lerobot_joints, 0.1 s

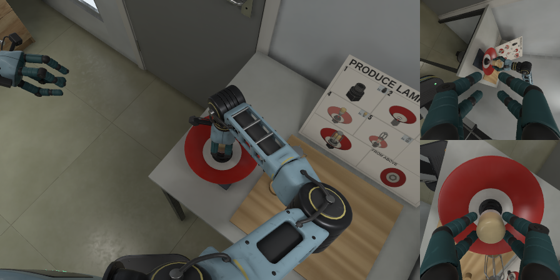R joints 43 57 -62 92 -115 78 -138, 466 -319 146, 0 1 -100, 98 -18 0, 40, tips 19 -28 131, 19 28 131, -19 28 131, -19 -28 131. L joints 55 33 -49 68 -68 76 -74, 559 80 335, -5 -86 -51, -1 -51 86, 26, tips 18 21 131, 19 -21 131, -19 -21 131, -19 21 131. Torso joints 890. Base. Camera 113 -276 981, 40 -1 -92, -3 -100 -1
{"right_j1.pos": 43.0, "right_j2.pos": 56.7, "right_j3.pos": -61.9, "right_j4.pos": 91.7, "right_j5.pos": -114.5, "right_j6.pos": 77.6, "right_j7.pos": -138.2, "right_grip.pos": 36, "right_thumb_x.pos": 18.6, "right_thumb_y.pos": -28.3, "right_thumb_z.pos": 131.0, "right_index_x.pos": 18.6, "right_index_y.pos": 28.0, "right_index_z.pos": 130.9, "right_middle_x.pos": -18.6, "right_middle_y.pos": 28.5, "right_middle_z.pos": 130.9, "right_ring_x.pos": -18.6, "right_ring_y.pos": -27.9, "right_ring_z.pos": 130.9, "left_j1.pos": 54.6, "left_j2.pos": 32.8, "left_j3.pos": -48.6, "left_j4.pos": 68.4, "left_j5.pos": -68.1, "left_j6.pos": 76.4, "left_j7.pos": -73.8, "left_grip.pos": 23, "left_thumb_x.pos": 18.5, "left_thumb_y.pos": 21.1, "left_thumb_z.pos": 130.7, "left_index_x.pos": 18.6, "left_index_y.pos": -21.1, "left_index_z.pos": 130.9, "left_middle_x.pos": -18.6, "left_middle_y.pos": -20.9, "left_middle_z.pos": 131.0, "left_ring_x.pos": -18.6, "left_ring_y.pos": 21.1, "left_ring_z.pos": 130.8, "t1.pos": 890.2, "forward.pos": 0.0, "left.pos": 0.0, "turn_left.pos": 0.0}

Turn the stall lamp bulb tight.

{"right_j1.pos": 43.1, "right_j2.pos": 56.6, "right_j3.pos": -62.0, "right_j4.pos": 91.6, "right_j5.pos": -114.4, "right_j6.pos": 77.7, "right_j7.pos": -139.5, "right_grip.pos": 36, "right_thumb_x.pos": 18.4, "right_thumb_y.pos": -28.7, "right_thumb_z.pos": 130.8, "right_index_x.pos": 18.6, "right_index_y.pos": 27.9, "right_index_z.pos": 131.0, "right_middle_x.pos": -18.6, "right_middle_y.pos": 28.4, "right_middle_z.pos": 130.9, "right_ring_x.pos": -18.6, "right_ring_y.pos": -27.8, "right_ring_z.pos": 131.0, "left_j1.pos": 54.6, "left_j2.pos": 32.8, "left_j3.pos": -48.6, "left_j4.pos": 68.4, "left_j5.pos": -68.1, "left_j6.pos": 76.4, "left_j7.pos": -73.8, "left_grip.pos": 23, "left_thumb_x.pos": 18.5, "left_thumb_y.pos": 21.0, "left_thumb_z.pos": 130.8, "left_index_x.pos": 18.6, "left_index_y.pos": -20.6, "left_index_z.pos": 131.0, "left_middle_x.pos": -18.6, "left_middle_y.pos": -20.6, "left_middle_z.pos": 131.3, "left_ring_x.pos": -18.6, "left_ring_y.pos": 21.0, "left_ring_z.pos": 130.7, "t1.pos": 890.2, "forward.pos": 0.0, "left.pos": 0.1, "turn_left.pos": 0.0}
